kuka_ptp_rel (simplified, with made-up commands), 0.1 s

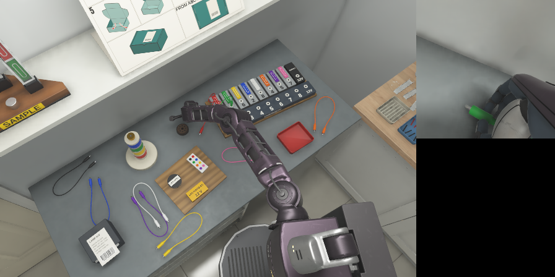R joints 70 73 -120 49 72 -41 95, 343 -688 5, -1 0 -100, -3 -100 0, 2, tips 15 27 89, 16 48 90, 6 37 59, -8 34 53, -18 33 48. Torso joints 790. Base. Camera 294 32 1261, -2 -42 -91, -100 9 -2

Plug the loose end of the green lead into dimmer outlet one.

PTP_REL {A1 0.36, A2 0.23, A3 0.10, A4 0.25, A5 -0.19, A6 -0.30, A7 -0.15}
GRIP(0.1)
